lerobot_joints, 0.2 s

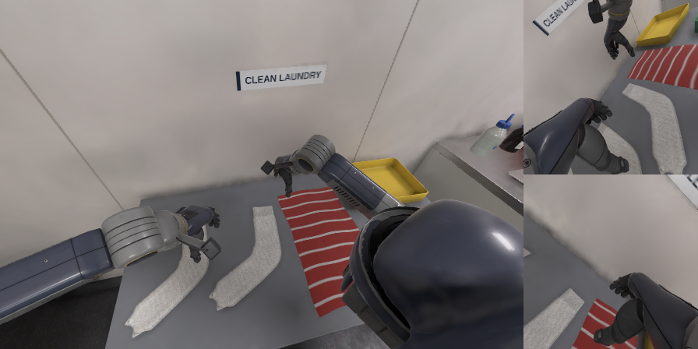R joints 81 56 -78 113 39 -81 34, 463 -354 204, 1 0 -100, 96 -26 1, 79, tips 15 3 125, 21 98 126, 4 96 125, -12 96 122, -28 97 106. L joints 19 82 -92 111 -125 65 -131, 396 -68 223, 0 -1 -100, -67 74 -1, 81, tips 15 2 125, 21 -93 126, 4 -94 125, -12 -95 121, -28 -96 107. Torso joints 640. Base. Head -32 44. Camera 103 -45 705, 60 -38 -70, -53 -85 0
{"right_j1.pos": 81.5, "right_j2.pos": 55.8, "right_j3.pos": -77.9, "right_j4.pos": 112.9, "right_j5.pos": 39.0, "right_j6.pos": -81.3, "right_j7.pos": 34.3, "right_grip.pos": 83, "right_thumb_x.pos": 15.1, "right_thumb_y.pos": 3.0, "right_thumb_z.pos": 125.5, "right_index_x.pos": 20.9, "right_index_y.pos": 98.5, "right_index_z.pos": 126.2, "right_middle_x.pos": 4.1, "right_middle_y.pos": 96.2, "right_middle_z.pos": 125.3, "right_ring_x.pos": -12.4, "right_ring_y.pos": 95.7, "right_ring_z.pos": 121.6, "right_little_x.pos": -28.0, "right_little_y.pos": 96.7, "right_little_z.pos": 106.3, "left_j1.pos": 19.5, "left_j2.pos": 82.3, "left_j3.pos": -91.6, "left_j4.pos": 110.6, "left_j5.pos": -125.3, "left_j6.pos": 64.9, "left_j7.pos": -130.8, "left_grip.pos": 84, "left_thumb_x.pos": 15.2, "left_thumb_y.pos": 1.7, "left_thumb_z.pos": 124.7, "left_index_x.pos": 21.0, "left_index_y.pos": -93.4, "left_index_z.pos": 125.5, "left_middle_x.pos": 4.1, "left_middle_y.pos": -94.4, "left_middle_z.pos": 125.5, "left_ring_x.pos": -12.4, "left_ring_y.pos": -94.9, "left_ring_z.pos": 121.5, "left_little_x.pos": -27.9, "left_little_y.pos": -96.0, "left_little_z.pos": 106.6, "t1.pos": 640.4, "forward.pos": 0.0, "left.pos": 0.0, "turn_left.pos": 0.0, "pan.pos": -32.2, "tilt.pos": 44.4}

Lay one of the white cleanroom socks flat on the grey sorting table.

{"right_j1.pos": 80.0, "right_j2.pos": 51.1, "right_j3.pos": -83.2, "right_j4.pos": 110.9, "right_j5.pos": 30.0, "right_j6.pos": -78.7, "right_j7.pos": 39.4, "right_grip.pos": 78, "right_thumb_x.pos": 15.1, "right_thumb_y.pos": 1.4, "right_thumb_z.pos": 124.1, "right_index_x.pos": 20.9, "right_index_y.pos": 91.4, "right_index_z.pos": 125.2, "right_middle_x.pos": 4.1, "right_middle_y.pos": 92.0, "right_middle_z.pos": 125.2, "right_ring_x.pos": -12.4, "right_ring_y.pos": 90.7, "right_ring_z.pos": 121.6, "right_little_x.pos": -28.0, "right_little_y.pos": 92.7, "right_little_z.pos": 108.3, "left_j1.pos": 22.3, "left_j2.pos": 77.4, "left_j3.pos": -97.9, "left_j4.pos": 111.0, "left_j5.pos": -128.5, "left_j6.pos": 56.4, "left_j7.pos": -138.5, "left_grip.pos": 76, "left_thumb_x.pos": 15.2, "left_thumb_y.pos": -5.3, "left_thumb_z.pos": 125.7, "left_index_x.pos": 21.0, "left_index_y.pos": -90.4, "left_index_z.pos": 126.5, "left_middle_x.pos": 4.1, "left_middle_y.pos": -92.9, "left_middle_z.pos": 125.6, "left_ring_x.pos": -12.4, "left_ring_y.pos": -90.9, "left_ring_z.pos": 121.5, "left_little_x.pos": -27.2, "left_little_y.pos": -93.9, "left_little_z.pos": 107.8, "t1.pos": 641.2, "forward.pos": 0.0, "left.pos": 0.0, "turn_left.pos": 0.0, "pan.pos": -32.2, "tilt.pos": 44.4}
